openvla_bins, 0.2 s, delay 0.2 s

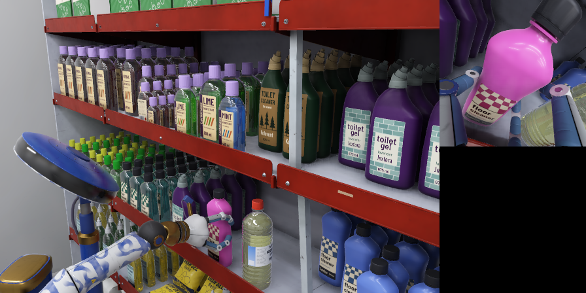R 13 242 1251, 75 5 65, 64 16 -75, 68, tips 0 -63 146, 20 22 145, -24 22 145. Camera 696, -1 -96 -27

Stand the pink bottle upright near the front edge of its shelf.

128 128 128 128 128 128 136 128 125 128 131 129 128 124 130 129
